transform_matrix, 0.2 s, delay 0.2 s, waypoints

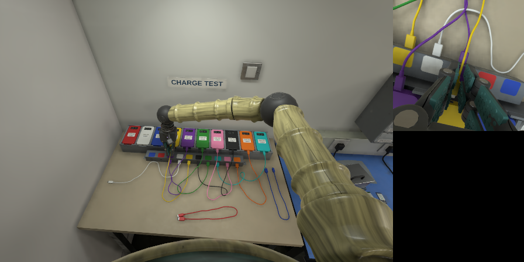R 796 -5 881, -11 3 -99, 26 96 0, 11. Base. Camera 130 -16 1675, 70 -14 -70, -19 -98 0
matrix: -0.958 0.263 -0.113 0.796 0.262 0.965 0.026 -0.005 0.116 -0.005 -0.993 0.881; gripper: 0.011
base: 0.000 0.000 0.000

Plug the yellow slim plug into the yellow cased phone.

matrix: -0.959 0.257 -0.116 0.798 0.256 0.966 0.024 -0.007 0.119 -0.007 -0.993 0.883; gripper: 0.000
base: 0.000 0.000 0.001
